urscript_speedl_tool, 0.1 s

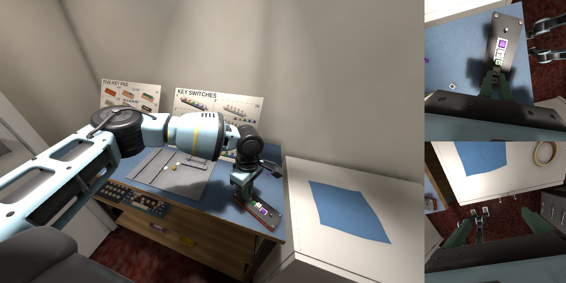R 454 270 81, 0 100 0, 95 0 -32, 110. L 118 431 282, 11 99 -12, -73 0 -68, 14. Base. Camera 470, 0 60 80, 100 0 0

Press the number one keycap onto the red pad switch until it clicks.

speedl(in_tool([0.000, 0.000, 0.000, 0.00, 0.00, 0.00]), a=5) # right
rq_move(0) # right
speedl(in_tool([0.002, 0.000, -0.015, 0.00, 0.00, 0.00]), a=5) # left
rq_move(246) # left
set_base([0.000, 0.000, 0.00])
